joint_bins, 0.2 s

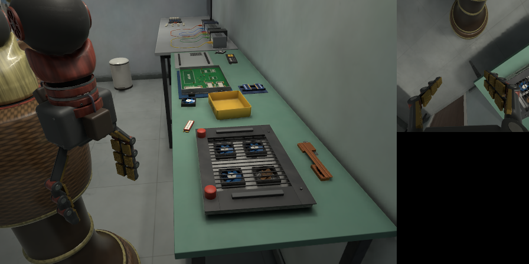R joints 73 14 27 101 -1 37 -13, 177 -499 171, 0 -1 -100, 86 51 -1, 110. Torso joints 311. Camera 164 -875 493, 41 75 -52, 87 -49 -3

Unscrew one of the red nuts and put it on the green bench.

113 131 127 123 127 130 222 135 128
